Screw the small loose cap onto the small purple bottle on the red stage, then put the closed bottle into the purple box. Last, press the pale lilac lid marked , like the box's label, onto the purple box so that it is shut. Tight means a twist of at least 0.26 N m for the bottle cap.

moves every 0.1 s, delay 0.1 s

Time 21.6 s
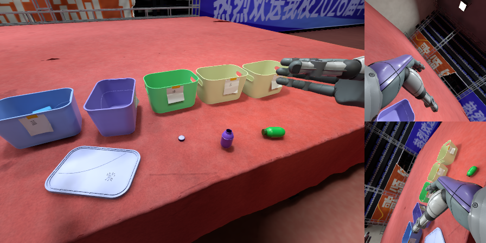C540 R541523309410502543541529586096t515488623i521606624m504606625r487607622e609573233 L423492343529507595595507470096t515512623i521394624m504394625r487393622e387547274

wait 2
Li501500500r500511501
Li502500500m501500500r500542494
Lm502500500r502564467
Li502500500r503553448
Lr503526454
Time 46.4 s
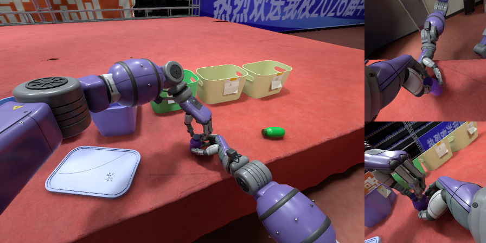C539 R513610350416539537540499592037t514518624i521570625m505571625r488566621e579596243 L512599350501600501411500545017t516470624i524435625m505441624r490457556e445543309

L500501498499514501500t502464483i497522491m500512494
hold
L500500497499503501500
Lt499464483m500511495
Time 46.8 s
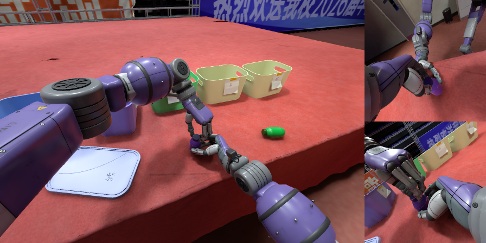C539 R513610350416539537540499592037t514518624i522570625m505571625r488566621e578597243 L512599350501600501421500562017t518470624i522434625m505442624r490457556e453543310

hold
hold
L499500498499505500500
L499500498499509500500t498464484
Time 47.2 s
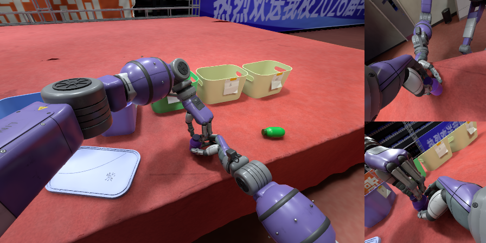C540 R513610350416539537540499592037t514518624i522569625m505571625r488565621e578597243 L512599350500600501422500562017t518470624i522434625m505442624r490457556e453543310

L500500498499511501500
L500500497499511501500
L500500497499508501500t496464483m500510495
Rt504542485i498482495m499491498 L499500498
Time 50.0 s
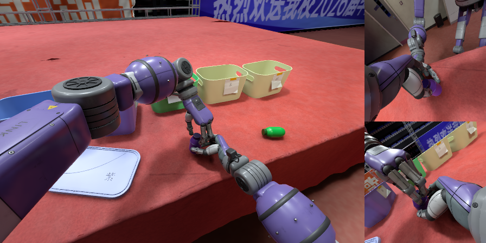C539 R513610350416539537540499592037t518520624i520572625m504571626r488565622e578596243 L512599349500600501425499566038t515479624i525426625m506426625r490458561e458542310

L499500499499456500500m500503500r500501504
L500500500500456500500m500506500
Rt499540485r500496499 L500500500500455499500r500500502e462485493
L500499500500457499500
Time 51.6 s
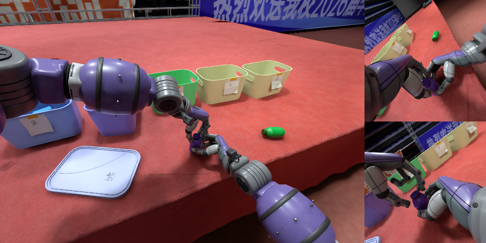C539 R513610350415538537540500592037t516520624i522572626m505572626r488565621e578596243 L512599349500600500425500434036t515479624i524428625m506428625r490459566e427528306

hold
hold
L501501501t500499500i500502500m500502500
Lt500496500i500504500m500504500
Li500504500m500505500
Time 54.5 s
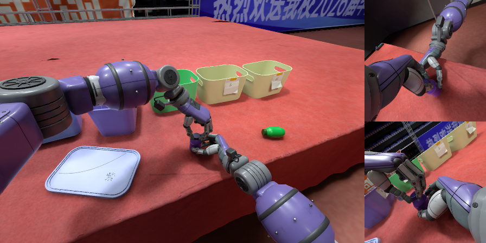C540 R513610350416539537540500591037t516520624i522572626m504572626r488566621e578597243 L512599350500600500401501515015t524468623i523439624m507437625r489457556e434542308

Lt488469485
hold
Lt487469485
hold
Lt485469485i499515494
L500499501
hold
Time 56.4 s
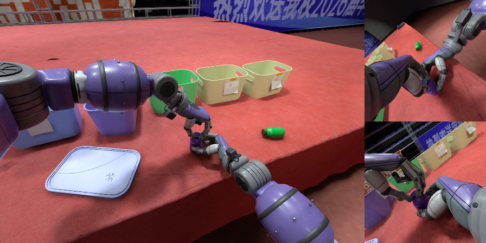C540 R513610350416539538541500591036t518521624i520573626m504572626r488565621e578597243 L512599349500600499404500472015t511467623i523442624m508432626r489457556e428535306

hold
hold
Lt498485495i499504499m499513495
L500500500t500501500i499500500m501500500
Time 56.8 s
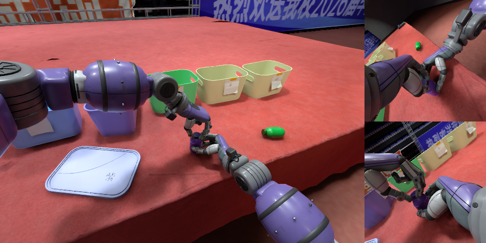C540 R513610350416539537541500591037t518521624i520573626m505572626r488566621e578597243 L512599349500600500404500471015t511467623i524443624m507432626r489457556e427535306

Rt495539485 Li500499500m501499500
L499500501t499501500i500498500m501498500
L499500503t498501500i500498500m501498500
L500499505500498500500t498502500i500498500m501497500
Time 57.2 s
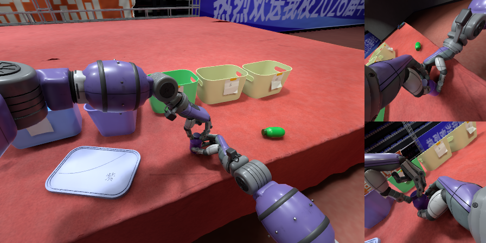C539 R513610350416539537540500592037t516521624i520573626m505572626r488566621e578597243 L512599349500600500404500472020t513470623i524440624m508430626r489457556e427535306

L500500504500489500500t499507500i500491500m500495499r500501504e500490500
L500500503500480500500t501508500i500488501m499498499r501502506e500482500
L500499502500478500500t502507500i499487501m498501499r501503507
L500500500500480500500t502502501i500495501r500501506
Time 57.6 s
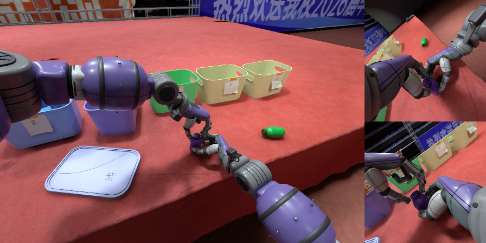C539 R513610350415539537540500592037t514520624i520572626m505572626r488567621e578596243 L512598350500600500411500454034t513477624i524430625m508426625r490459560e427531306

L500500500500487500500i500500501r500500504
Lt501499501i500502500r500500503
hold
Lt501497500i500503500m500503500r500500501
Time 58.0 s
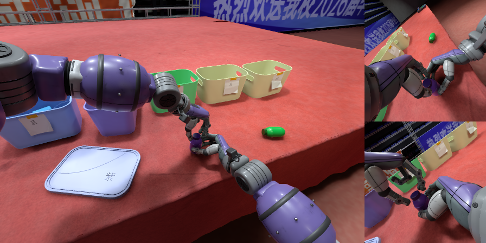C539 R513610350415539537540500592037t514520624i520572626m505572626r488567621e578596243 L512598350500600500419500441035t515478625i523429625m506428625r490460566e428527306

L500501501t500494500i500505500m500505500
Lm500505500
Lt500495500i500505500m500505500
Lt500500499i500505500m500505500
Li500505500m500505500
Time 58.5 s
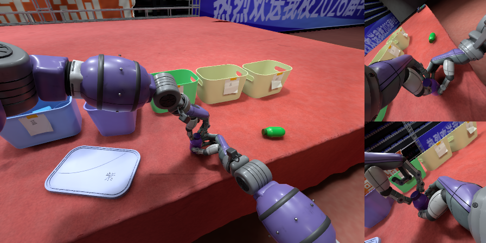C539 R513610350415539537540500592037t514520624i520572626m505572626r488567621e578596243 L512598350500600500419500441025t515473625i524434625m506434625r490460566e428527306

Lt500497500i500501500m500501500
Lt501487497i499503498m500503498r500500499
Lt502477493i499507497m499507496r500500497
Lt503472490i498512496m499511495
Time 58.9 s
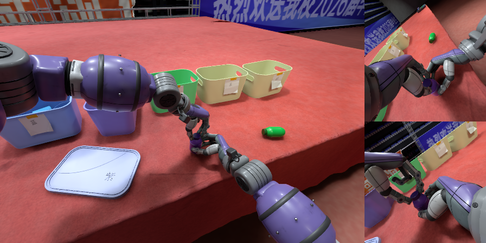C539 R513610350415539537540499592037t514520624i520572626m505572626r488567621e578596243 L512598350500600500419500441023t515473625i524436626m506436625r490460566e428527306

Lt503475491r500500497
Rt500539485i500477493m500487496r501496499 Lt502476492i498513496r500500497
hold
Lr500500497
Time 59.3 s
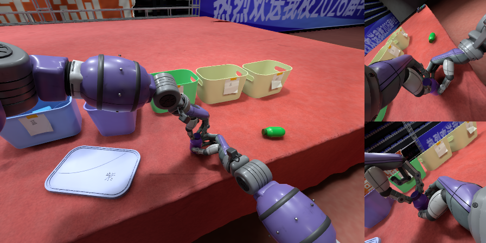C539 R513610350415538537540500592037t514520624i521572626m505572626r488567621e578596243 L512598350500600500419500441020t515471624i524435625m506436625r490460562e428527306

hold
Lr500499497
hold
hold
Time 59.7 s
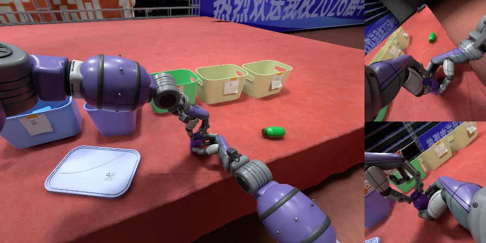C539 R513610350415539537540500592037t515520624i522572626m505572626r489567621e578596243 L512598350500600500419500441020t515471624i524436625m506437625r490459558e428527306

Rt499521495i499488497m500493498r500498500 Lt502475491m500511495r500499498
Rt499500500i500499500m500499500r500499500
Rt500499500i500501500m500501500r500501500
Rt499499500i500502500m500502500r500502500
Rt499499500i500502500m500502500r500503500
Rt499498500i500502500m500503500r500503500
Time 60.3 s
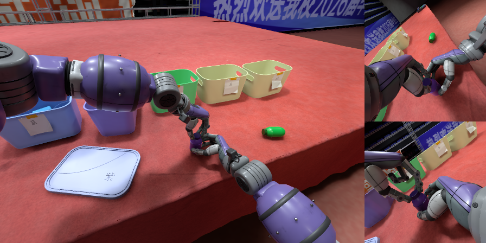C540 R513610350416539537540500592042t515518624i522575626m505575626r488568622e578596243 L512598350500600500419500441020t515471624i524436625m506436625r490458556e428527306

Rt500493499i499507499m500508499r500511500
Rt500490499i499511499m499512499r500514500
Rt500486500i499515500m499515500r499519500
Rt500487500i500514500m499514500r499517500
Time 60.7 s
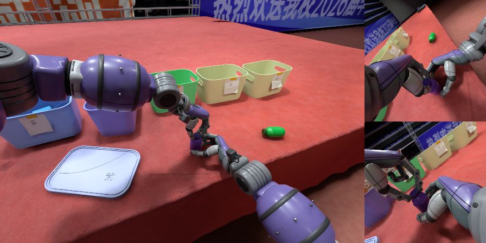C540 R513611350416539537540500592058t515510624i521583625m504584625r488581622e578596243 L512598350500600500419500441019t515471624i524436625m506436625r490458556e428527306

Ri500508500m500508500
Rt500496500
hold
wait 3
L500498500
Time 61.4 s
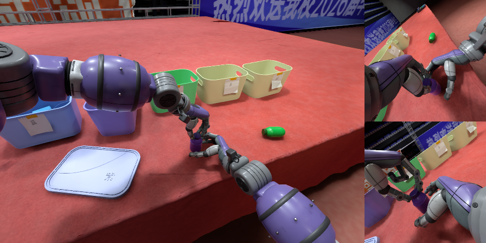C540 R513611350416539537540500592080t515499624i521594625m504594625r487595622e578596243 L512598350500600500419500441019t515471624i524436625m506436625r490458556e428527306

L500493500500499500500
R501500499 L497486501
R504499498 L493480503500498500500
R509498496 L486474506500497500500e488485495
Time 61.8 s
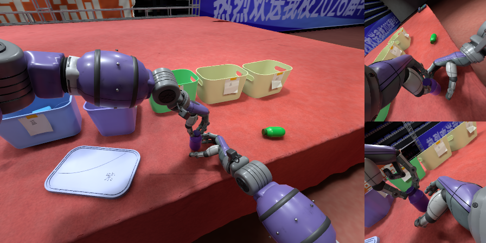C540 R513611349416539537540500592080t515499624i521594625m504594625r487595622e578596243 L511594351500600500420500440019t515471624i524436625m506436625r490458556e427526306

R515496494 L478469510500496500500
R519494491 L471468513499495500500
R523493489 L464469516499495500500
R525490489 L460470518500495500500
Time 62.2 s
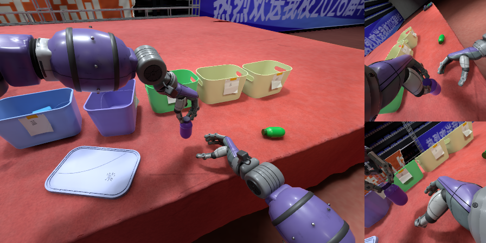C540 R520609347416539537540500592080t515499624i521594625m504594625r487595622e584595240 L501581355500600500424500435019t515471624i524436625m506436625r490458556e420521302

R525487489 L458471519500495500500e479492487
R523484490 L458472519500495500500e483493489
R522482491 L458472520500495500500i498514495r500499500e485493489
R520482492 L458473519500495501500
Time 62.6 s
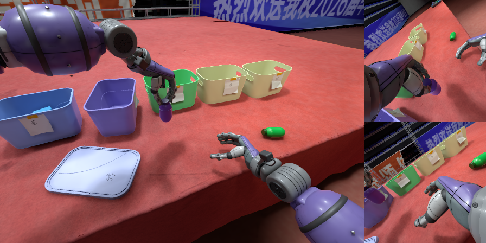C540 R531603342416539537540500592080t515499624i521594625m504594625r487595622e594590235 L483569363501600500429500429019t514471624i524436625m506436625r490458556e411518297

R517484492 L458475519500494501500
R512488494 L457477520500494500500
R508492496 L455482521500495500500
R505496499 L454489521500495500500
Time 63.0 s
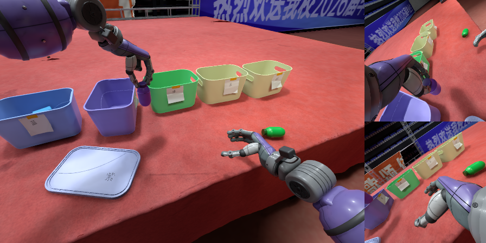C540 R537597339416539537540500592080t515499624i521594625m504594625r487595622e601584232 L464558372501600500435500424019t514471624i524436625m506437625r490457556e406517293

R502498500 L452494522500494501500e499500500
L452496523500494501500e502500501
L453498522500495500500e505502504
L458500520500495500500e508502506
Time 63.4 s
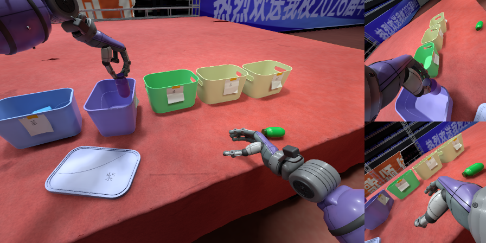C540 R538596339416539537540500592080t515499624i521594625m504594625r487595622e603583232 L443556381500600500442500419019t514471624i524436625m506437625r490457556e406518293

L465501516501496501500
R500500500 L475500512501497501500
L483500508
L490500505500499500500
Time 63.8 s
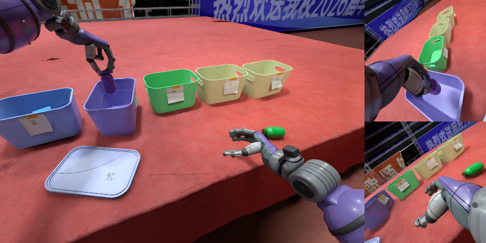C540 R538596339416539537540500592080t515499624i521594625m504594625r487595622e603583232 L430555387500600500446500416019t514471624i524436625m506437625r490457556e409519296

hold
hold
Lt504475491
hold
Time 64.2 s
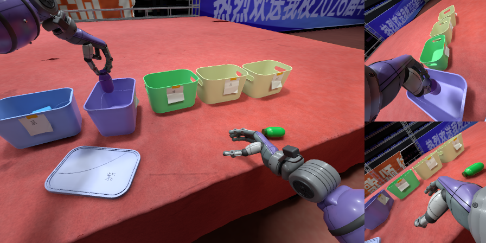C540 R538596339416539537540500592080t515499624i521594625m504594625r487595622e603583232 L428556388500600500446500416019t514471624i524436625m506437625r490457556e411519297

L500503500
L500509500
L500519500
L500530500
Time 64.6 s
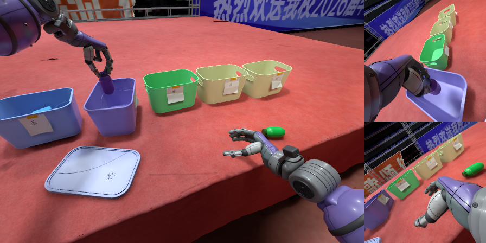C540 R538596339416539537540500592080t515499624i521594625m504594625r487595622e603583232 L428558388500600500446500416019t515471624i524436625m506437625r490457556e410520297

L500542500
L500550500
L500552500e497519501
L499551500
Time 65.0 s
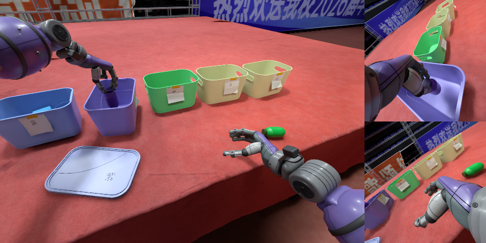C540 R538596339416539537540500592080t515499624i521594625m504594625r487595622e603583232 L428577388500600500446500416019t515471624i524436625m506437625r490457556e407527296

L500543500
L500535500
L500525500
L500515500
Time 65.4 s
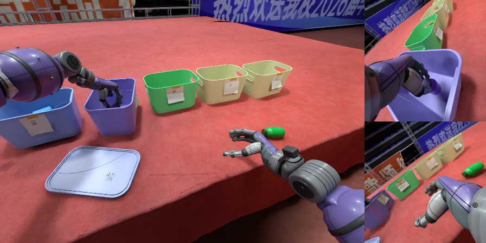C540 R538596339416539537540500592080t515499624i521594625m504594625r487595622e603583232 L428595388500600500446500416019t515471624i524436625m506437625r490457556e408535296

L500508500
L500505500
hold
hold
